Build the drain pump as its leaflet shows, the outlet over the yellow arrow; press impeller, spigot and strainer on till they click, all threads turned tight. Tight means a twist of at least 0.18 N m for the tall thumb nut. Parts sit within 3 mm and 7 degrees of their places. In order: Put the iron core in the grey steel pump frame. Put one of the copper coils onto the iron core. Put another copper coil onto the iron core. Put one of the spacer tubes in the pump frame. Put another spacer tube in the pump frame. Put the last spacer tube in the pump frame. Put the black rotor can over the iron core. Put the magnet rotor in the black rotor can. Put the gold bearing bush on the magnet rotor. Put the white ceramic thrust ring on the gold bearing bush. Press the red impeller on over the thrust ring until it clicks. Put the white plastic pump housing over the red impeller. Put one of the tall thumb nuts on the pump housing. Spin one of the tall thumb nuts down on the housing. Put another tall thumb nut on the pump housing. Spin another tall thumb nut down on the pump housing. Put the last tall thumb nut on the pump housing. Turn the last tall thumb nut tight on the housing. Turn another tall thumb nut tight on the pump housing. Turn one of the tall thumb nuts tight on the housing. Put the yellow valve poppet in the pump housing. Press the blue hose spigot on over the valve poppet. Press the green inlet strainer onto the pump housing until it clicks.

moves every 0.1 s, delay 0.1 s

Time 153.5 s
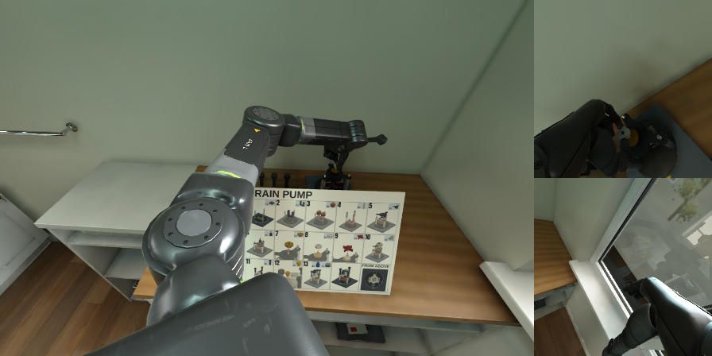C541 R624544227500600500591500542096t515488623i521606624m504606625r487607622l472604602e601536148 L569628415500600500500500400008t517470607i518438608m506456567r490458560l478459554e496560361 E565541

hold
hold
hold
hold
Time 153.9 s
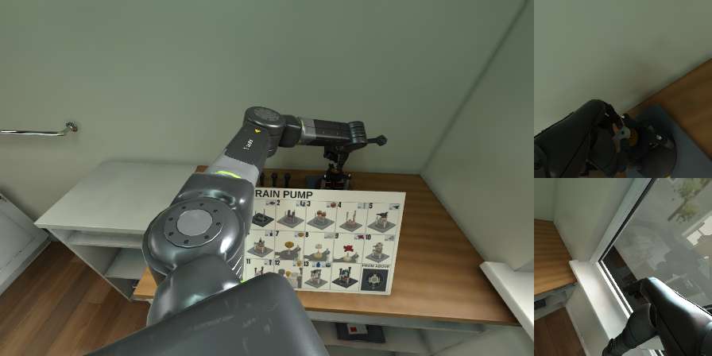C541 R624544227500600500591500542096t515488623i521606624m504606625r487607622l472604602e601536148 L569628415500600500500500400008t517470607i518438608m506456567r490458560l478459554e497560361 E565541

L498498499
hold
hold
hold
hold
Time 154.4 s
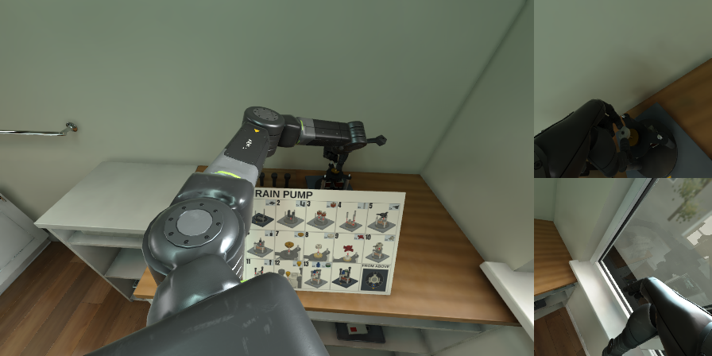C541 R624544227500600500591500542096t515488623i521606624m504606625r487607622l472604602e601536148 L568628415500600500500500400008t517470607i518438608m506456567r490458560l478459554e496560361 E565541

L499499498501500500500
L499501498503500500500
L498503499503500499500
L499504499502500499500
L499504499
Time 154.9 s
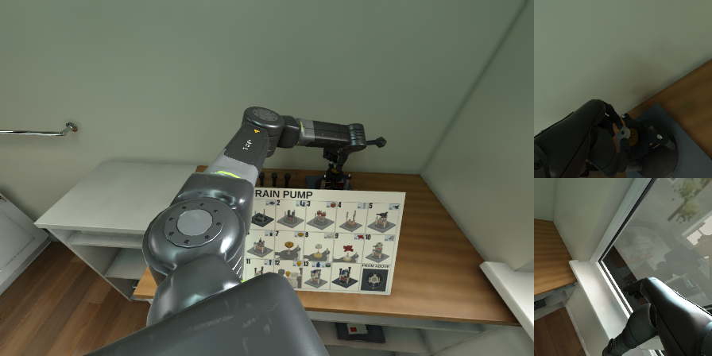C541 R624544227500600500591500542096t515488623i521606624m504606625r487607622l472604602e601536148 L568628415500600503500503400008t517470607i518438608m506456567r490458560l478459554e496560361 E565541

L499505498
L499505499
L500505499
L500504499
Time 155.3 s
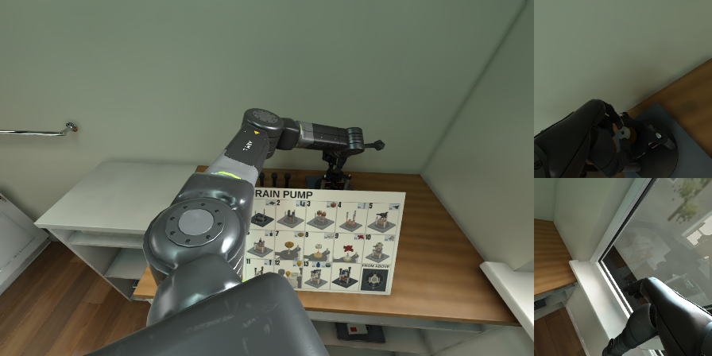C541 R624544227500600500591500542096t515488623i521606624m504606625r487607622l472604602e601536148 L568631415501600503500503400008t517470607i518438608m506456567r490458560l478459554e496562361 E565541

L500504498
L499504499
L499505499
L499503499
